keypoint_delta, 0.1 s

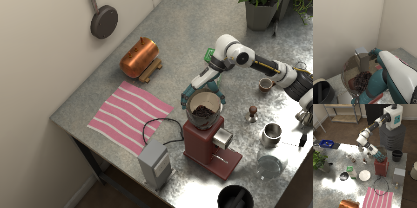R 39 1235 728, 7 81 -58, -99 -1 -13, 96, tips 16 -18 119, 22 123 112, 4 120 118, -15 117 116, -29 114 95. Camera 1629, -9 85 51, 99 11 0

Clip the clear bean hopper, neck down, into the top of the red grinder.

R497496500501499500501501500t503492496i500504497m500508492r501512491l498510490
